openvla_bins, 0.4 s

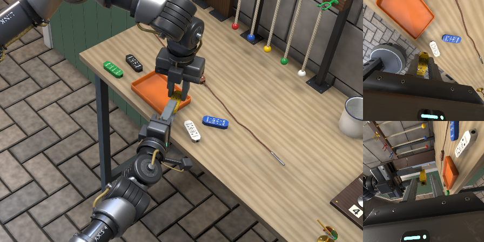R -26 -26 1419, 31 -70 65, -7 66 75, 34. L -10 -69 1443, -7 66 75, 95 27 -16, 24. Camera 1163, 7 -66 -75

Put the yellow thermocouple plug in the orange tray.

128 128 128 128 128 128 0 128 128 128 128 128 128 0
